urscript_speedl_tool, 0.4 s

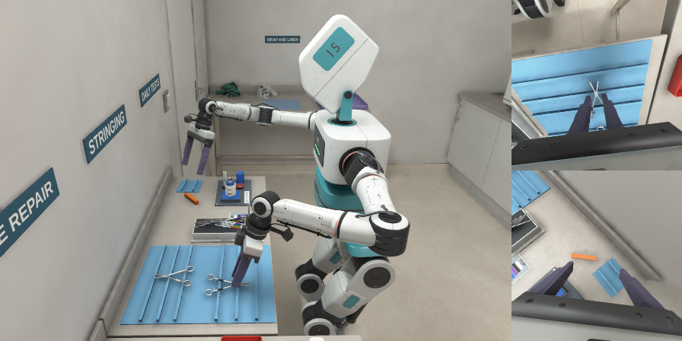R -264 653 1404, -27 93 -23, -63 0 77, 112. L -56 738 830, -32 95 0, 1 1 -100, 26. Base. Camera 778, 0 43 90, 100 0 0

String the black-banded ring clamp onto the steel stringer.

speedl(in_tool([0.000, 0.000, 0.000, 0.00, 0.00, 0.00]), a=5) # right
rq_move(33) # right
speedl(in_tool([0.006, 0.002, 0.012, -0.02, 0.00, 0.03]), a=5) # left
rq_move(204) # left
set_base([0.000, 0.000, 0.000])
